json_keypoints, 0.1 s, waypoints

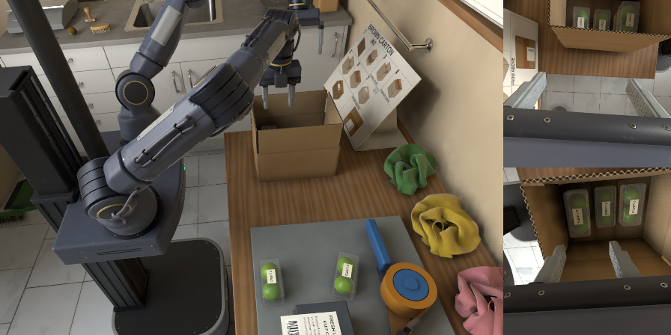R 482 85 1095, -1 0 -100, 100 -1 -1, 60. L 579 266 1153, -2 -38 -93, -100 3 0, 110. Base. Camera 351 -725 1657, 4 71 -71, 99 -10 -5
{"right": {"points": [483.4, 84.4, 1215.3, 442.2, 85.1, 1095.8, 521.7, 84.3, 1094.9]}, "left": {"points": [580.5, 311.1, 1264.3, 513.8, 267.7, 1153.5, 643.5, 263.8, 1153.0]}, "base": [0.0, 0.0, 0.000]}

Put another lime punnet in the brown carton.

{"right": {"points": [487.3, 37.0, 1227.7, 446.1, 39.8, 1107.7, 528.5, 34.7, 1107.7]}, "left": {"points": [580.4, 310.5, 1264.5, 513.7, 266.3, 1154.0, 643.5, 263.8, 1152.9]}, "base": [0.0, 0.1, 0.000]}
